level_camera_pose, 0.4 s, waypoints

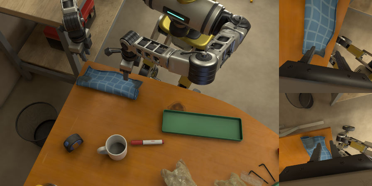R -217 930 657, 8 100 -2, 28 0 96, 28. L -26 939 585, -5 100 1, 27 0 96, 66. Base. Camera 1018, 2 89 45, 100 -2 0
R446732414508600498528500596028 L493735396495600501527500596066 B500500500

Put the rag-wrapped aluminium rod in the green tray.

R428723415509600498527500596028 L478732389492600502527500596066
